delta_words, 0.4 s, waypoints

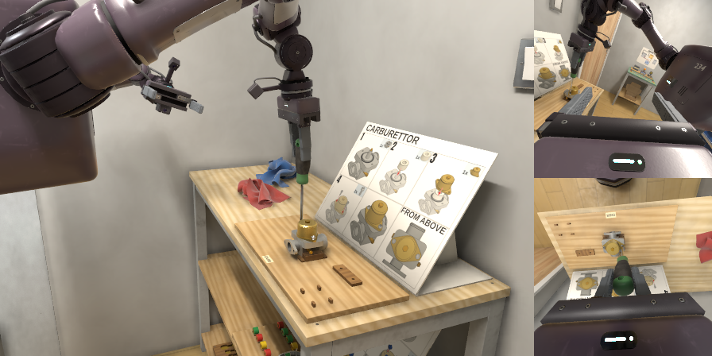R 75 193 861, 11 99 4, -36 0 93, 32. L -218 100 1009, 46 7 -89, -83 -33 -45, 110. Base. Camera 427, 0 28 96, 100 -1 0

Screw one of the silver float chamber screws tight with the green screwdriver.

R right 3 up 2 near 3 ccw 45 close 32 L right 0 tipaway 0 B500500500
